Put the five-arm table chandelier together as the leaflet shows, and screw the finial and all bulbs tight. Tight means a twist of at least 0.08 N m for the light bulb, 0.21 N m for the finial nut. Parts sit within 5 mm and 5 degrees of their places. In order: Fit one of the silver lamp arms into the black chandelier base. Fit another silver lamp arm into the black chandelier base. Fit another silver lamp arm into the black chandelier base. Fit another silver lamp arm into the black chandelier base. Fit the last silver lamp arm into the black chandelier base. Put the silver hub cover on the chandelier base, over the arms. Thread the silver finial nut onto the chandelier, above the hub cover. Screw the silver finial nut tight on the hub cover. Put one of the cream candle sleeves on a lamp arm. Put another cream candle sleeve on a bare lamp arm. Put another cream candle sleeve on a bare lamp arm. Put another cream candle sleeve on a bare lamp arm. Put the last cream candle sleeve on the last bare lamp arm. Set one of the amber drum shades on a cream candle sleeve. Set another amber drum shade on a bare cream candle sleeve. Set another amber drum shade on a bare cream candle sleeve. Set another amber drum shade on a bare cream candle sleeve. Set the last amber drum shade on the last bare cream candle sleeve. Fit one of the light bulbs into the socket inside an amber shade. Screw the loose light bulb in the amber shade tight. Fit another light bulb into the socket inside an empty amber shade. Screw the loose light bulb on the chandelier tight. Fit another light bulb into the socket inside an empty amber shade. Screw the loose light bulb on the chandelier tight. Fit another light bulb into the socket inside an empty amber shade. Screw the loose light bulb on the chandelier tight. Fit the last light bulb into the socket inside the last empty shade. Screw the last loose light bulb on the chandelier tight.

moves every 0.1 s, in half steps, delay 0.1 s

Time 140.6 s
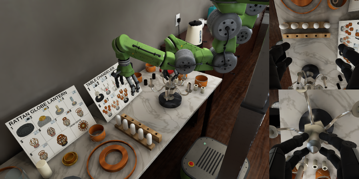C537 R544683523501600491413506548020t518482647i518518647m482518647r482482647e616646523 L473653459500600500428500570100t518558647i518442647m482442647r482558647e547614451

R503498503483430507500
R501498502485436508500
R503498503487446509500
R504498502490460506500
R504498502494472505500t500503500i500497500m500497500r500503500
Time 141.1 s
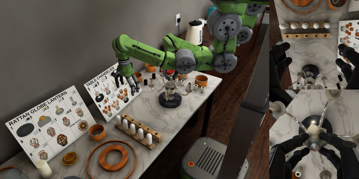C537 R544683524504598478400502492020t518482647i518518647m482518647r482482647e615644526 L473653459500600500428500570100t518558647i518442647m482442647r482558647e547614451

R503498500495486504500t500505500i500495500m500494500r500505500
Rt500505500i500495500r500505500
R503498500500500500500t500505500i500495500m500494500r500505500
Rt500505500i500500499m500494500r500505500
Rt500505500m500494500r500505500
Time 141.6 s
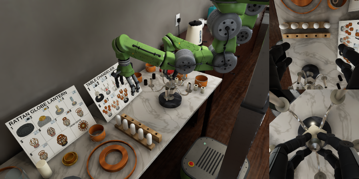C537 R544683524504597476401500483009t518488647i518514647m482511647r482488647e615644526 L473653459500600500428500570100t518558647i518442647m482442647r482558647e547614451

Rt500501500m500494500r500506500
Rt500499500r500506500
Rt500504498i500495499m500494497r500505498
Rt500511495i500487495m500486492r500511493
Rt500513494i500483493m500483490r500514491
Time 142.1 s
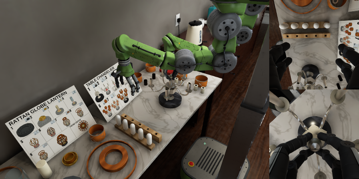C537 R544683524504597476401500483007t519491647i518514646m482508647r482494646e615644526 L473653459500600500428500570100t518558647i518442647m482442647r482558647e547614451

R503498500r500513493
Rt499511495i500485493m500481490r500514492
Rt499508496i500488495m500484492r500512494
Rt499509496i500487494m500482491r500513493
R503496500498504501500t499511494i500483492m500479489r500516491
R504498502498524501500t499513494i500481491m500477488r500518490
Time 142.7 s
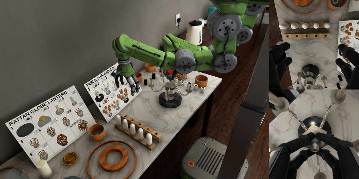C537 R544683524504597477401500483000t519495645i518511645m482507646r482496645e615644526 L473653459500600500428500570100t518558647i518442647m482442647r482558647e547614451

R504498502500546500500
R504498502500556500500r500518490
R504498502497558500500t499512494i500482491m500477488r500519490
R504500502497560500500
R506500500498560501500
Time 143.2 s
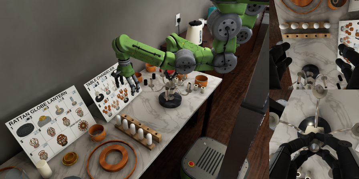C537 R544683523494597477403500526000t520496645i518508645m482507646r482496644e619648526 L473653459500600500428500570100t518558647i518442647m482442647r482558647e547614451

R506500500498560501500
R506500500497558500500
R506500500496546501500t498513493i500483491m500475487
R506498500496532501500
R506498500496524501500
